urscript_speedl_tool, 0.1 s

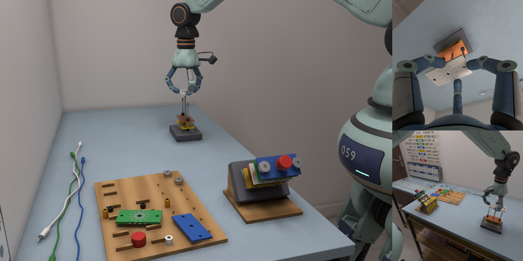R -32 246 1138, 0 100 0, -69 0 -72, 45, tips 0 -33 135, 24 13 132, -27 16 133. Base. Camera 405, 0 32 95, 100 0 0

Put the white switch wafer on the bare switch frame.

speedl(in_tool([0.008, 0.006, 0.026, 0.18, -0.04, 0.08]), a=5)
rq_move(202)
set_thumb([0.000, 0.000, 0.000])
set_index([0.000, 0.000, 0.000])
set_middle([0.000, 0.000, 0.000])
set_base([0.000, 0.000, 0.00])
